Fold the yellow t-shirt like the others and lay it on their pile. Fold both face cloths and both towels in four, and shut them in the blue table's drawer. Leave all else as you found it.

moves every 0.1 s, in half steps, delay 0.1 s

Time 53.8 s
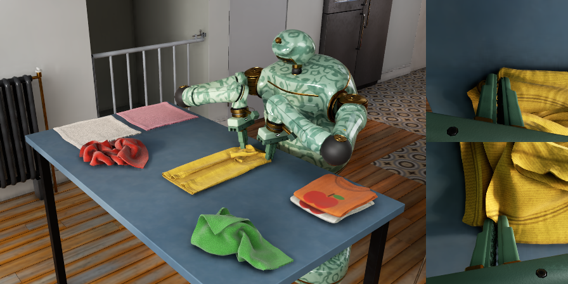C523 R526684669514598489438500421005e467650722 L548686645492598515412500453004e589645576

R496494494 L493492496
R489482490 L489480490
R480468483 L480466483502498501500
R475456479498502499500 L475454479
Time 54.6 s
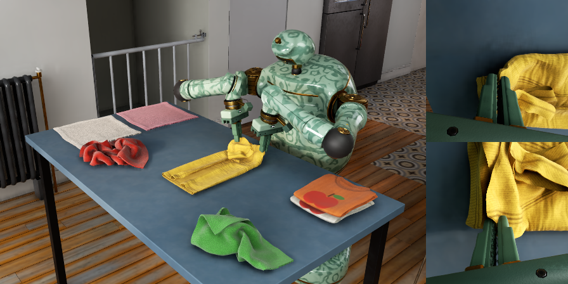C523 R518672663515598488437500423004e466640721 L539673638490598517413500451004e589636575

R471454474500506500500 L471454474500494500500
R471456472500506500500 L471454474500496500500
R467458471 L469456473500496500500
R466458470499504502500 L467460471500494500500
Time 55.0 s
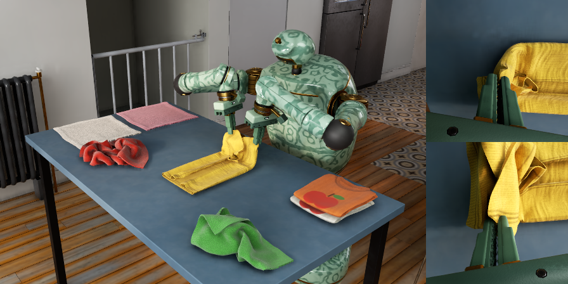C523 R512662657515598488434501425004e466633720 L533663633490598517415500448004e588629576

R464462469499506502500 L466464468
R464466467499506502500 L464466467497496501500
R462468467498506499500 L460466466497494501500
R460468466498506499500 L460468466500494500500
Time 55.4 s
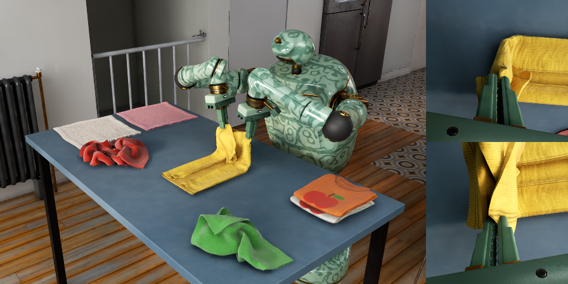C523 R504654650514598487431500427004e468626717 L525655626490598516417500445004e586623578

R459472464499506502500 L459472464500494500500
R457478463499506502500 L459476464499494502500
R455484462499506502500 L457484463499494502500
R455492462499506502500 L455494462500494500500
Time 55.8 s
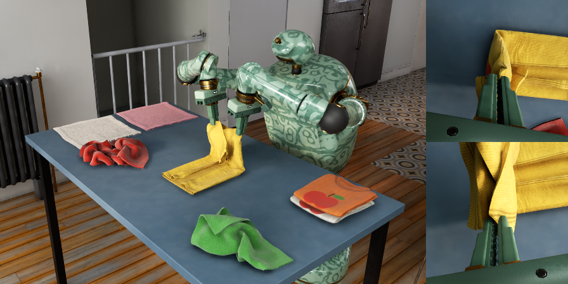C523 R495649642514598487428501430004e470621713 L516649618489598516419500441004e583619581

R456502461499506502500 L456502461500494500500
R456510461497506501500 L456508461499494502500
R457514463497506501500 L458514461497494501500
R457518463499506502500 L457520463497494501500
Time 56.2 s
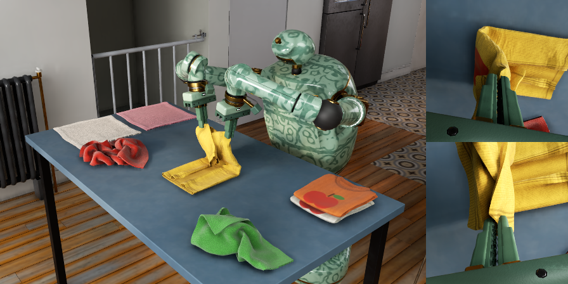C523 R485650633513598486426500433004e473621708 L506650609488598516422501438004e579618584

R459524464499506502500 L457524463499494502500
R459526464499506502500 L459528464500494500500
R462532467500506500500 L462532467500494500500
R466536468500506500500 L466536470499494502500
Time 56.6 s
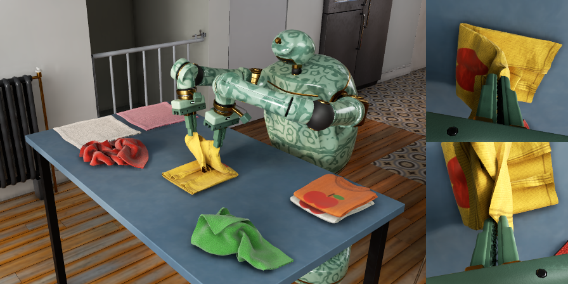C523 R476655625512598486423501436004e476622701 L497656601488598515424501435004e573621587

R469540471497508501500 L469540473499494502500
R471544474497508501500 L471544474500494500500
R474548477499506502500 L472546476500492500500
R476548477499506502500 L476550477497492501500
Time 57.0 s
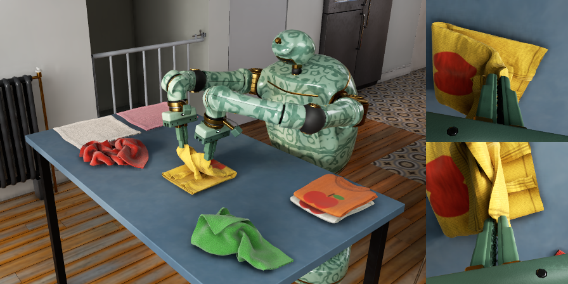C523 R469664619512598485420500440004e478627696 L490665595487598515427501432004e568626590

R478550478499508502500 L478550478497492501500
R481550481499510502500 L481550481500492500500
R485542487499510502500 L485542487500492500500
R492530491500508500500 L492530493499492502500
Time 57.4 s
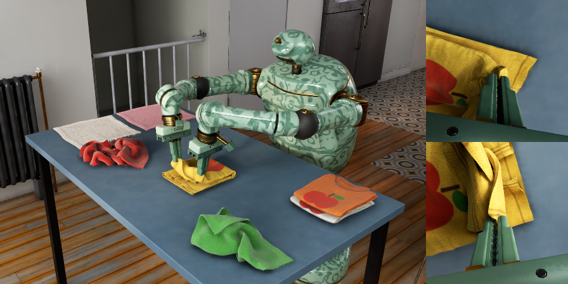C523 R464676614511598484417500445004e481633691 L486676590487598514431501427004e564632592

R497512497 L499514497
hold
R502500501
hold
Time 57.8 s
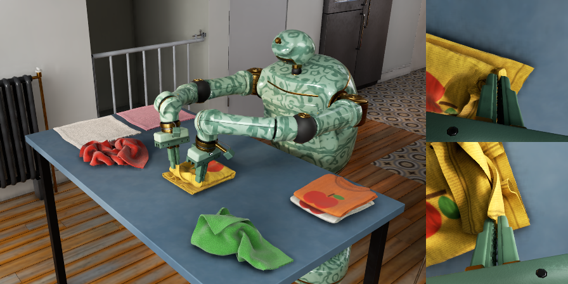C523 R464678614510598484415500447004e482634690 L485679590485598513433500426004e564633592

hold
R502498501
hold
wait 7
R500500500497498503521 L500500500497502501521
